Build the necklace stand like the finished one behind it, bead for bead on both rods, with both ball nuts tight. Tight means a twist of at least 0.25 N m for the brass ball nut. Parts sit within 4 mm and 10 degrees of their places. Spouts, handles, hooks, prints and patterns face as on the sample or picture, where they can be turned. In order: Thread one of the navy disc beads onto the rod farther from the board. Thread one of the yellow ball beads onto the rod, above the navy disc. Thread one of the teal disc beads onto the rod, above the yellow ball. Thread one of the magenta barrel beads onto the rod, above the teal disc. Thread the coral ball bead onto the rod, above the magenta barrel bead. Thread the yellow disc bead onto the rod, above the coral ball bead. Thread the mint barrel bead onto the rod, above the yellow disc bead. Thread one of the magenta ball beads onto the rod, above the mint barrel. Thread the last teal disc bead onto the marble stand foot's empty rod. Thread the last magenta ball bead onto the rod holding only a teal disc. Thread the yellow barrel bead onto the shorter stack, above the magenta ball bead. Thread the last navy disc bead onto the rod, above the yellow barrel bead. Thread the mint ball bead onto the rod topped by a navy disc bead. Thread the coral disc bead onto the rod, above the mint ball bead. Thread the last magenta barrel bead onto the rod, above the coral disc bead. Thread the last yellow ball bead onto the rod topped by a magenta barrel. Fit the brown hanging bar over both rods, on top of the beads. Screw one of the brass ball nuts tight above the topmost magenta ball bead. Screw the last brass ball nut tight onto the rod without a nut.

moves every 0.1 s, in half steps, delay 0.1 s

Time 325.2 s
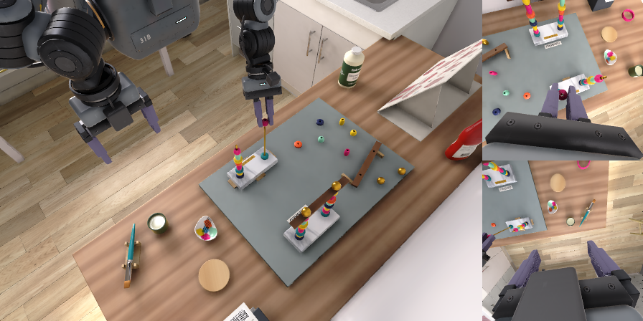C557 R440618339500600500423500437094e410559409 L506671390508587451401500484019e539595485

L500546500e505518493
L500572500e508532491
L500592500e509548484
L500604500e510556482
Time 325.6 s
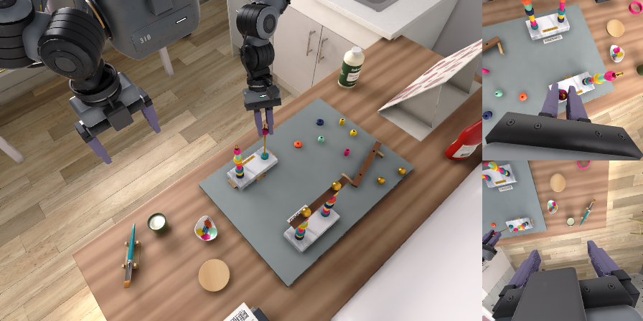C557 R440618339500600500423500437094e410559409 L506683389508587451401500484019e539599483

L500602500e506556481
L500586500e504550485
L499566502498500499515e504540491
L500542500e503524497
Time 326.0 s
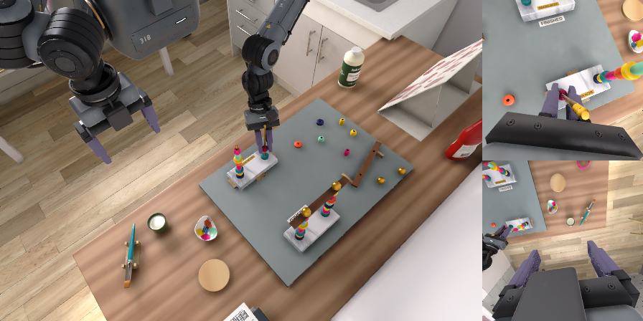C557 R440618339500600500423500437094e410559409 L506704389508587451401500484019e541611478

L500522500e501512498
L500508500
hold
hold
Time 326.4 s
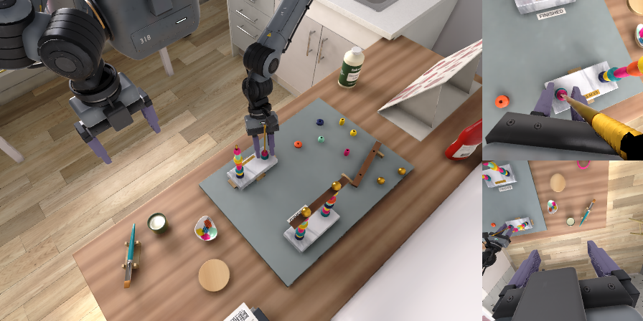C557 R440618339500600500423500437094e410559409 L506708390509586451401500484034e541615477

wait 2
L500498504
L500494511
L497484527
L497476542500500500496
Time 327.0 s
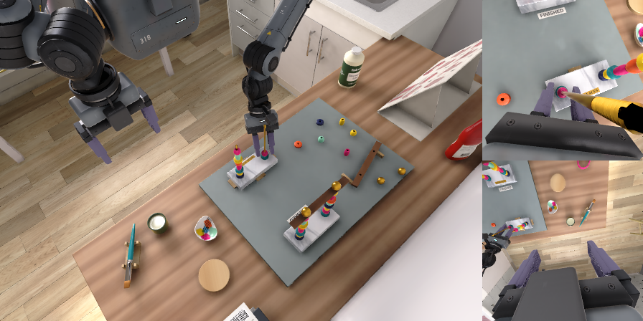C557 R440618339500600500423500437094e410559409 L506707391509586451401501484034e541615478

L514476554500498500500
L538480558502496501500
L568490549502492501500
L590502539500490500500e528498573
